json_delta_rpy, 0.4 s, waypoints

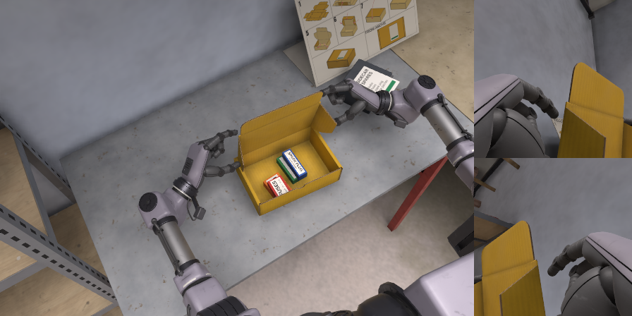R 574 -80 172, 10 95 -30, 58 19 79, 49, tips 15 3 124, 24 90 125, 5 43 74, -11 40 66, -27 38 59. L 565 178 172, 15 -94 -30, -59 16 -79, 49, tips 14 -3 125, 24 -89 126, 5 -44 74, -11 -40 66, -27 -38 59. Base. Camera 52 306 1028, 49 -13 -86, -38 -92 -8

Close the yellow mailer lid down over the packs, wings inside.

{"right": {"position": {"x": -8.4, "y": 25.1, "z": -2.0}, "rotation": {"roll": 2.2, "pitch": -2.3, "yaw": 1.0}, "grip": 0.50, "thumb": {"thumb_x": 0.2, "thumb_y": 0.3, "thumb_z": 0.0}, "index": {"index_x": -0.2, "index_y": -0.4, "index_z": -0.2}, "middle": {"middle_x": 0.0, "middle_y": 0.1, "middle_z": -0.3}, "ring": {"ring_x": 0.0, "ring_y": 0.0, "ring_z": 0.1}, "little": {"little_x": 0.0, "little_y": 0.0, "little_z": 0.1}}, "left": {"position": {"x": -6.0, "y": -25.6, "z": -2.1}, "rotation": {"roll": -2.0, "pitch": -2.9, "yaw": -0.6}, "grip": 0.50, "thumb": {"thumb_x": 1.0, "thumb_y": 0.0, "thumb_z": -0.7}, "index": {"index_x": -0.1, "index_y": -0.1, "index_z": 0.0}, "middle": {"middle_x": 0.0, "middle_y": 0.0, "middle_z": 0.1}, "ring": {"ring_x": 0.0, "ring_y": 0.0, "ring_z": 0.1}, "little": {"little_x": 0.0, "little_y": 0.0, "little_z": 0.1}}, "base": {"forward": -0.2, "left": 0.0, "turn_left": 0.0}}
